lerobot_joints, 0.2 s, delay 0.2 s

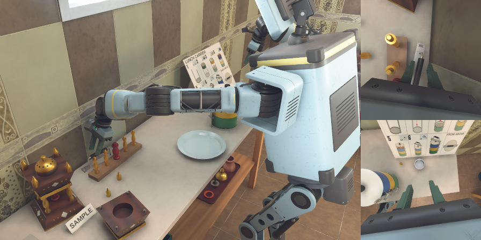R joints 100 63 -64 126 -102 99 41, 448 -293 294, 36 -3 -93, 29 -95 14, 42. L joints 108 45 -121 49 -92 61 103, 605 571 76, 12 34 -93, 99 3 14, 32. Torso joints 466. Base. Camera -364 1048 846, 60 -61 -52, -71 -70 0
{"right_j1.pos": 100.4, "right_j2.pos": 62.6, "right_j3.pos": -63.6, "right_j4.pos": 126.1, "right_j5.pos": -101.5, "right_j6.pos": 99.2, "right_j7.pos": 40.9, "right_grip.pos": 38, "left_j1.pos": 107.5, "left_j2.pos": 45.1, "left_j3.pos": -120.5, "left_j4.pos": 48.8, "left_j5.pos": -91.7, "left_j6.pos": 60.6, "left_j7.pos": 103.2, "left_grip.pos": 29, "t1.pos": 465.7, "forward.pos": 0.0, "left.pos": 0.0, "turn_left.pos": 0.0}

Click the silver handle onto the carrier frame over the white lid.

{"right_j1.pos": 100.4, "right_j2.pos": 62.6, "right_j3.pos": -63.6, "right_j4.pos": 126.1, "right_j5.pos": -101.5, "right_j6.pos": 99.1, "right_j7.pos": 40.9, "right_grip.pos": 38, "left_j1.pos": 102.0, "left_j2.pos": 41.5, "left_j3.pos": -119.1, "left_j4.pos": 41.4, "left_j5.pos": -90.1, "left_j6.pos": 57.7, "left_j7.pos": 100.7, "left_grip.pos": 29, "t1.pos": 465.8, "forward.pos": 0.0, "left.pos": 0.0, "turn_left.pos": 0.0}
